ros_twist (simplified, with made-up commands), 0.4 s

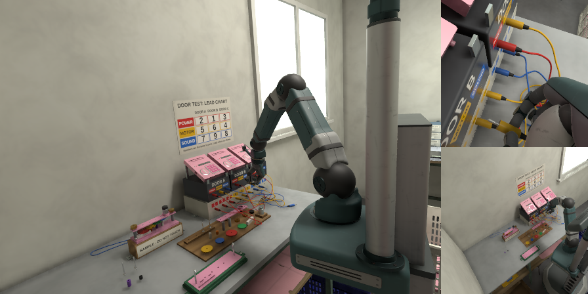R 510 -278 107, 48 39 -78, -32 -75 -58, 0, tips 18 35 106, 20 56 108, 7 46 62. Camera -76 733 527, 58 -79 -18, -81 -57 -10

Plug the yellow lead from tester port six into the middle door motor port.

twist: {linear: {x: 0.008, y: 0.001, z: -0.001}, angular: {x: 0.10, y: 0.16, z: 0.13}}
gripper: {position: 0.000}
thumb: {thumb_x: 0.000, thumb_y: 0.000, thumb_z: 0.000}
index: {index_x: 0.000, index_y: 0.000, index_z: 0.000}
middle: {middle_x: 0.000, middle_y: 0.000, middle_z: 0.000}
